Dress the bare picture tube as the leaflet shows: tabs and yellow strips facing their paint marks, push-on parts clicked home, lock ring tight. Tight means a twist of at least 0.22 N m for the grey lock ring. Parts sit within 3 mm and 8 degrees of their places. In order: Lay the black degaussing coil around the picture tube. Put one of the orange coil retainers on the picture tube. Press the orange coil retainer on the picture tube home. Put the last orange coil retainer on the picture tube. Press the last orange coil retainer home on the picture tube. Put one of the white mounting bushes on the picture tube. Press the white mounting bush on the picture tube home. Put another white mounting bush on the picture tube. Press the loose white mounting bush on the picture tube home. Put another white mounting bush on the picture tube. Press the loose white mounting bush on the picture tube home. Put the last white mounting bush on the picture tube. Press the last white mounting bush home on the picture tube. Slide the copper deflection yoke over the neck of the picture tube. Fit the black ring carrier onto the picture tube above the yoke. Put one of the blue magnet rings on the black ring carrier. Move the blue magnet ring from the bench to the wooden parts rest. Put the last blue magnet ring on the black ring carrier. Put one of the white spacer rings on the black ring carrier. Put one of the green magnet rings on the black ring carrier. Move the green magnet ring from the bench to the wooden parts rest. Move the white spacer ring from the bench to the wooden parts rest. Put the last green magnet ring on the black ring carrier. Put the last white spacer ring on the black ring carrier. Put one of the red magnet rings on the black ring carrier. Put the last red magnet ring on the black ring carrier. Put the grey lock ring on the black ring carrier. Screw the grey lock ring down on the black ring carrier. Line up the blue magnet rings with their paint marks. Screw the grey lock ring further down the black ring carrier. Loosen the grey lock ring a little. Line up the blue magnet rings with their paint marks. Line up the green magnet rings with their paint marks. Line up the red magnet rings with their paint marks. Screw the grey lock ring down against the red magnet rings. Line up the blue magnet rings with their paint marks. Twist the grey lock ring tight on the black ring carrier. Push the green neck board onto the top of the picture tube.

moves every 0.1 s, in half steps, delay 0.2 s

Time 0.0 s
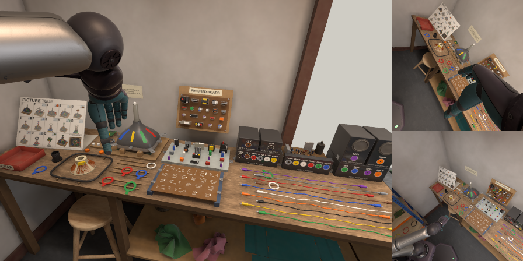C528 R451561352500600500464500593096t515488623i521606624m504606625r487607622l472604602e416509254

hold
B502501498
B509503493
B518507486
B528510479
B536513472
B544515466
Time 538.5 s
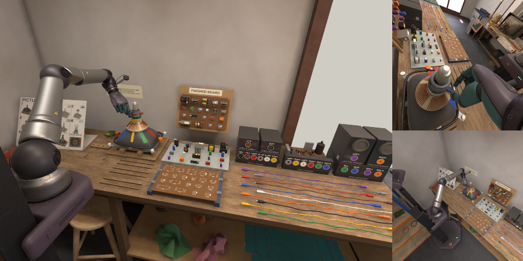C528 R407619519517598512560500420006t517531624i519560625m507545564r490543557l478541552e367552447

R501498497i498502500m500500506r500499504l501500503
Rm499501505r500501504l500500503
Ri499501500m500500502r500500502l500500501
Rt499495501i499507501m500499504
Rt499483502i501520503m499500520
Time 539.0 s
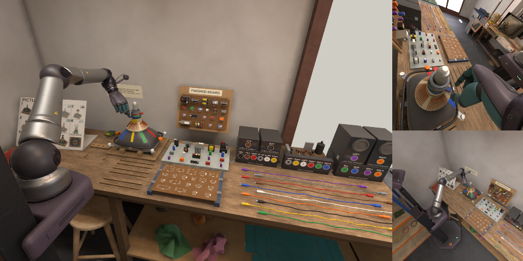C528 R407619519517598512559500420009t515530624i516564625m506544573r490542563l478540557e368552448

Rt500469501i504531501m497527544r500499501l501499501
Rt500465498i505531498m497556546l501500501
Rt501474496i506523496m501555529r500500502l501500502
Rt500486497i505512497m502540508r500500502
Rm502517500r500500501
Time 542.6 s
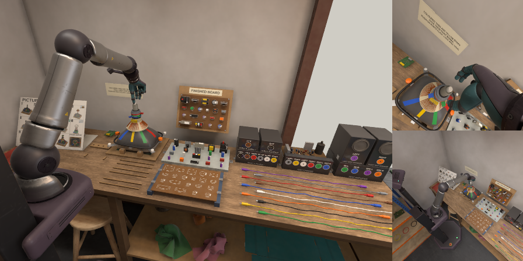C528 R419599526498600499497500600057t515511624i523583626m507583625r490540566l478539560e414522415

R492502497502470499500
hold
R499500496500494500500
hold
R499498498
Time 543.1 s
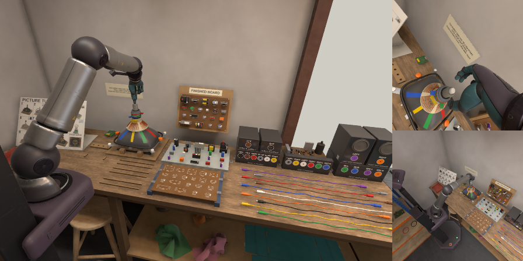C528 R417600527500600500472500596057t515511624i523583626m507583625r490540566l478539560e420525416

hold
R501502497
R501520497
R501540497
R501554497
R501556497
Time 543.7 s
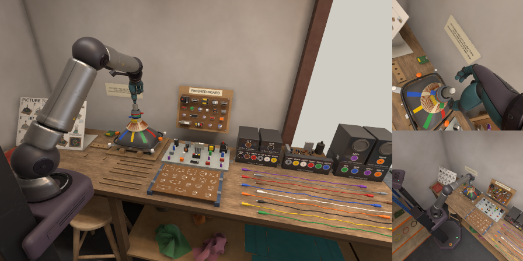C528 R417601526500600500471500596057t515511624i523583626m507583625r490540566l478539560e421526416

R499550498
R499542498
R499530498
R499522498t500505500i500494500m500494500
R501516497i500490500m500489500
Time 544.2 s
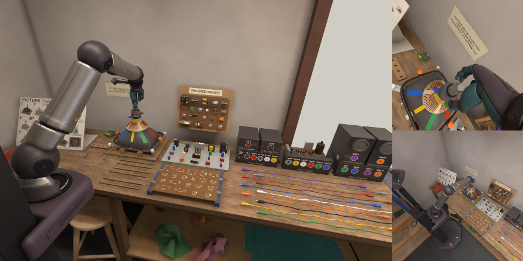C528 R417612527500600500471500596057t515511624i523583626m507583625r490540566l478539560e423529419

R501512497t500505500i500494500m500495500
R501508497t500504500i500495500m500495500
Rt500499500i500499500m500499500
Rt500507499i500495499m500495499r500500499l501500499
Rt501517497i499490498m500491497r500500497l501500497
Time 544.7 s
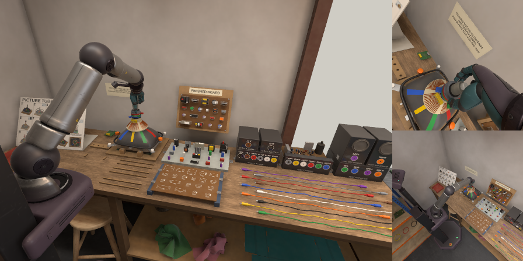C528 R417615527500600500471500596045t515516624i524576626m507575626r490540566l478539560e423529419

Rt502523495i499487497m499488496
Rr500500497l501500497
Rt503527494i498484497m499486496r500500497l501500497
R499504498500502500500t504539487i498478494m500480493
R499510498t504540486i498477494m500479493r500500497l500500498
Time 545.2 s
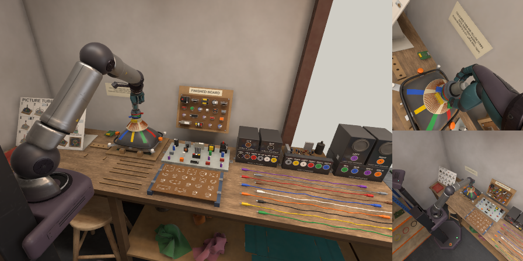C528 R418615527500600500471500596041t515518624i524575625m506574625r490540563l479539557e423530419

R499516498500504500500t505542485i498477494r500501497l500500498
R499522496500506500500l500500498
R499526496498510501500
R499532496498516501500r500501498l500501498
R499536496498522501500
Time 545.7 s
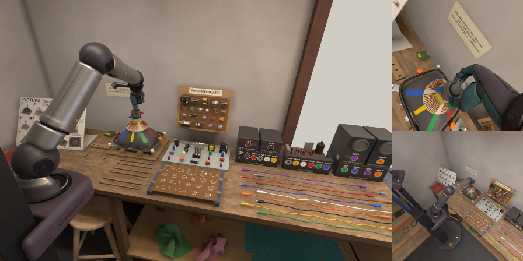C528 R418615527500600501474499597040t514518624i525574625m507573625r490541559l479539553e422529420

R500538496498528501500
R500538496497530499500t507542485r499501499l500501499
R502540495496530500500
R502540495496528500500
R502542495496526501500
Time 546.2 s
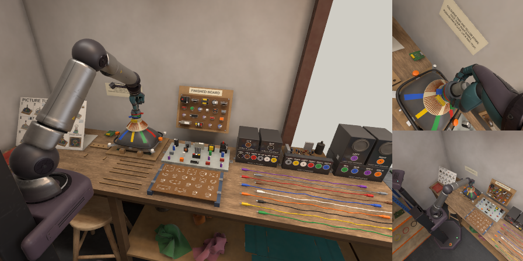C528 R417616527500600502489498599040t509517624i525571625m507572624r490542557l478541551e415526420

R502542495496524501500
R504544494494522502500
R504544494494518502500
hold
R504544494494510500500
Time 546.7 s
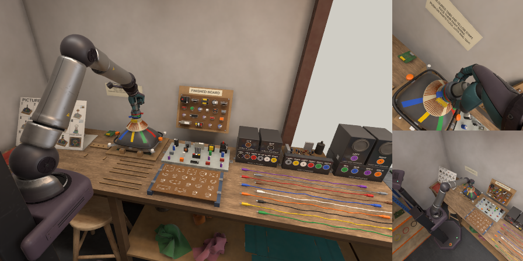C528 R417616527500600503505497600039t507516623i525570624m507572623r489542556l478541551e408524421

hold
R503546492494508500500
R503546492493508503500
hold
hold
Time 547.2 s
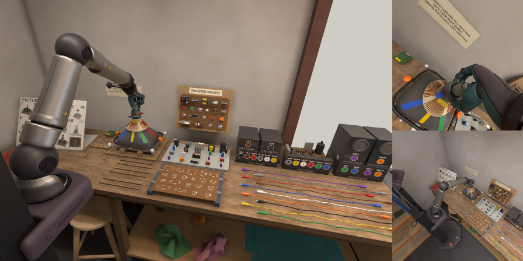C528 R417616527501600503511497599039t507516623i525570624m507572623r489542556l478541551e405524422

hold
hold
R504546494492504501500
R504548494488510502500
R504548494488516502500
R504548494489522504500
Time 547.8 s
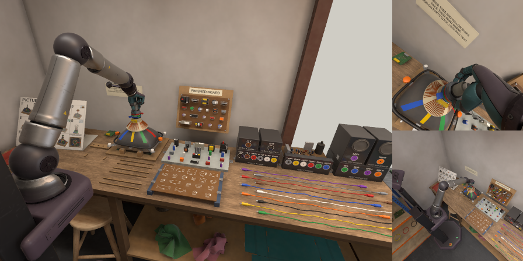C528 R417616527501600503513497599039t507516623i525570624m507571623r489542556l478541551e404524422

R503548492491522504500
R503548492491522504500
R503548492492522501500
R503548490492520501500
R503548490492516501500
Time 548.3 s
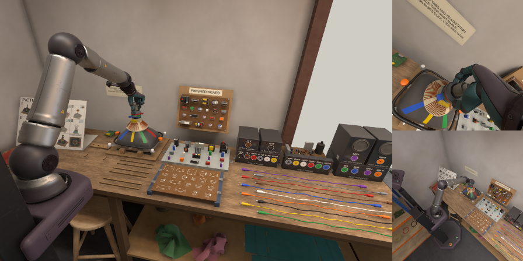C528 R417616528500600501525499597039t506516623i525569624m507571622r489542556l478541551e398524424

hold
hold
hold
hold
R503548490491504504500
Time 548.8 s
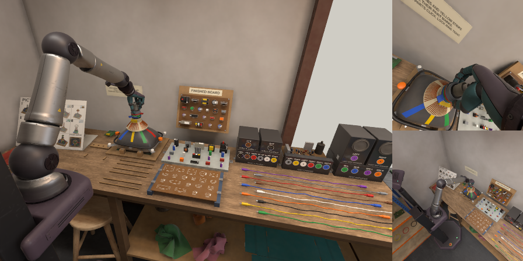C528 R417616528500600501532499595039t505516623i525569624m507571622r489542556l478541551e394524424

R503550490491508504500
R503552492491512504500
R503552490491516504500
R503552490490518502500
R505552490490518502500
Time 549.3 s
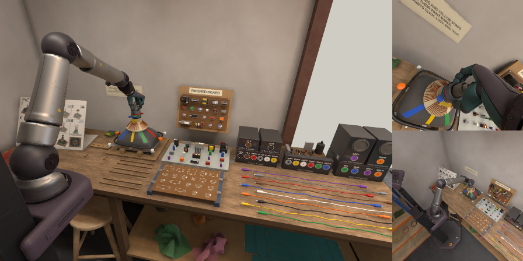C528 R417616528500600501535499594039t504515623i525568624m507571622r489542556l478541551e393524425

R505554490490516502500
hold
Rt516544486r500501499l500501500
R505554490489506504500
hold
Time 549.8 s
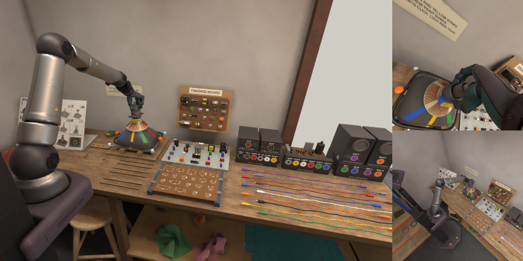C528 R417616528500600501542499591038t502516623i525567624m508571622r489542556l478541551e389524426

hold
hold
R504552488488494502500
R505552490488486502500
R505546490489480504500
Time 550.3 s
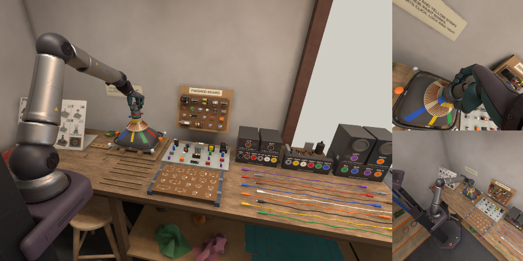C528 R417616528500600501542499591038t501516623i525567624m508571622r490543556l478542551e389524426

R505538490489480504500
R505530490491484504500
R503524490491486504500
R503518492493490503500
R503512492493492503500
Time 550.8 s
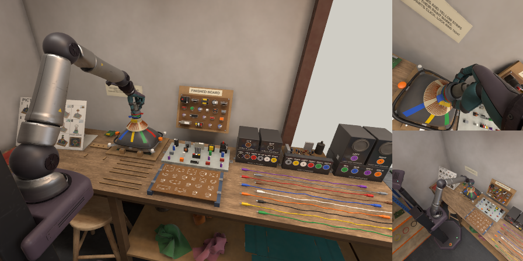C528 R417616528500600499530501595039t507515623i525568624m507570622r490543556l478542551e396524424

hold
R502512493
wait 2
R502510493496498500500
R502508493496496500500
R502506493496490501500
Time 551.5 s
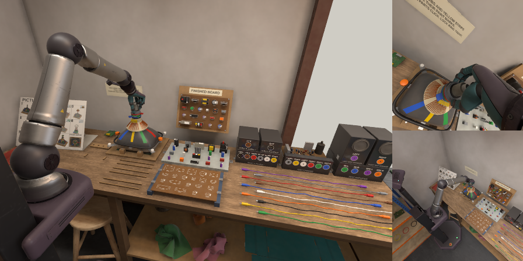C528 R417616527499600498527503596040t508515624i525569625m507571623r490543556l478542551e398524424

R502506493496486501500
R502506493496484501500
R500506494496482501500
Rt506544485i497480494
hold
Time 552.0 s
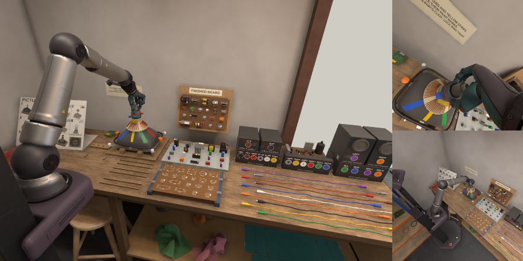C528 R418616527500600497520503598040t511516624i525571625m507571623r490543556l478542551e401524423

hold
Rt503543485
hold
R500508496496498501500
R501498497500500500500t502543485
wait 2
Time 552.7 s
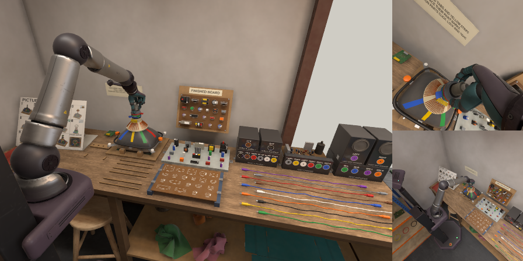C528 R418616527499600497516503599040t512516624i524571625m506571623r490543556l478542551e403524423

Rt501543485
hold
Rt500536490i498484496m500485496
R501500497t500514498i499494499m500494499
Rt500499500i500501500m500501500
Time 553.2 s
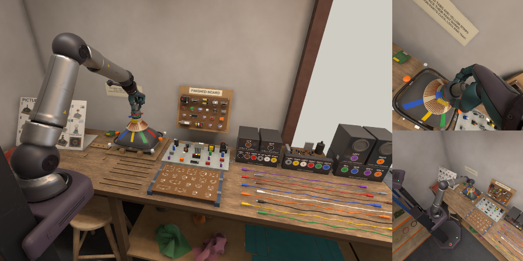C528 R418616527500600498516502599040t511516624i524571625m507571624r490543556l478542551e402524422

Rt500497500i500503500m500503500
R501498497t500496499i500505500m500505500
R501490497t502493499i500510500m500511501r500499502l500499501
R499478498t503496500m500513501r500498506l501498505
R499456498t503500501i500505500m500505501r500498504l501497505
R499440498t502498501i500506500m500505501r501497504l501498505
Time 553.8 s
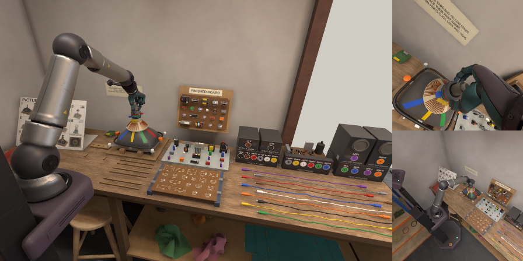C528 R418615527500600497516503599055t512509623i524580625m507580624r490542557l478541551e402523422

R501436497502492499500t501493500i500510500m500508500r500499505l500500503
R500444496502484499500m500508500l500501503
R500454496503480501500l501500502
R500460494503478501500r500500502
R500466494503480501500r500500501
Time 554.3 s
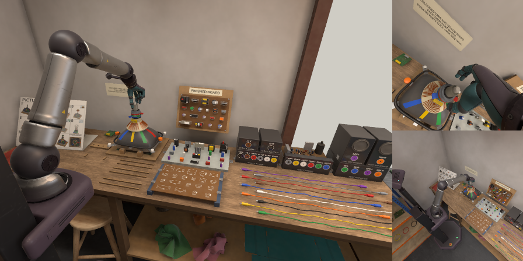C528 R418605527500600498511502599074t515503624i524592625m507591625r490540565l478540558e404521418

R500472494503482501500l500500501
R500482496
hold
hold
hold
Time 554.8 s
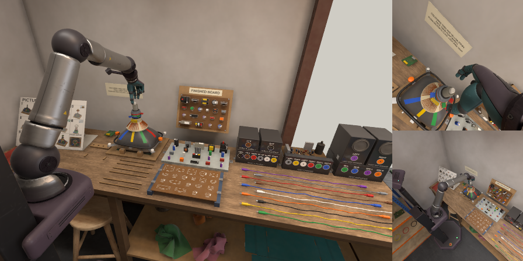C528 R418599526500600499499501600075t515501624i524592625m507592625r490540566l479539560e407521416

hold
Ri499501500
Rt500497501i497504501m499488498
Rt501492500i495508500m498466484
Rt500489500i493511499m499458465
Rt501490499i494509498m501466454
Rt500494499
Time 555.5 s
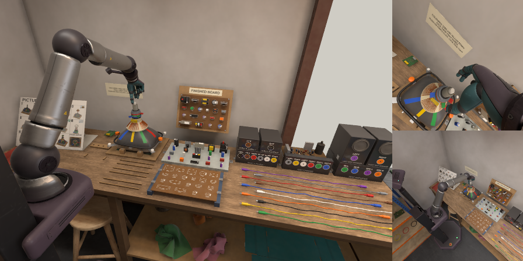C528 R418599527500600499499501600072t515496624i520599626m505568616r490540566l478539560e407521416

hold
Rm500499495
hold
R491502504t500510501i500490501
R473512513501502502500t500511501i500488501
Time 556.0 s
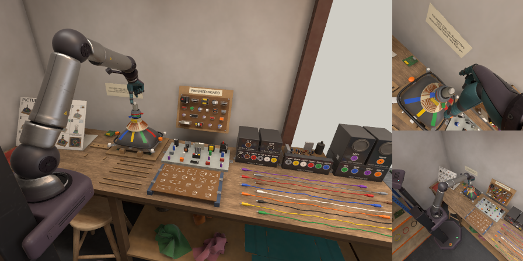C528 R418599527500600499499501600071t515488623i515605624m506543575r490540566l478539560e407521416

R450528526500504504500t500508501i500493501
R427546539501506508500t500505500i500496500
R410562550502508510500t500508501i500491501m500500499r500500499l500500499
R399578556501510513500t500503500i500498500m500501500r500501500l501500500
R395592560501512513500r500500501
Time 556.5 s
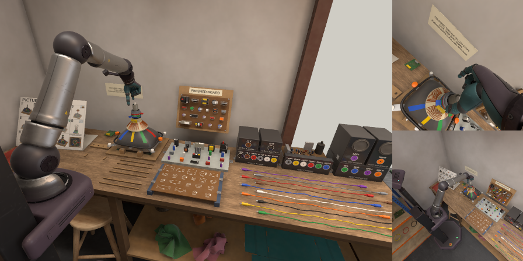C528 R408605532496600499501501600051t515501625i516591626m506543574r490540566l478539560e404524422

R393602561501512515500m500500501r500500501
R392610559503512514500
R393616556503512514500
R395618556503512514500
R397620555503512514500
